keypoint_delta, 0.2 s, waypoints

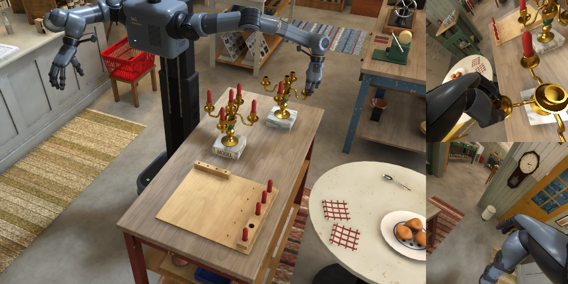R -575 781 1357, 0 100 0, -49 0 -87, 96, tips 17 -13 122, 29 106 123, 6 107 125, -18 107 121. L 457 962 1595, -2 95 30, 9 -30 95, 21, tips 17 -28 123, 25 -66 124, 6 -65 124, -13 -40 59. Base. Camera 1205, 0 63 78, 100 0 0

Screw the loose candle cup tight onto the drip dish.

R500500500500500501500500501t500500500 L484500506540505473520496508t500489497i500506498m500505498r500499499 B500500500
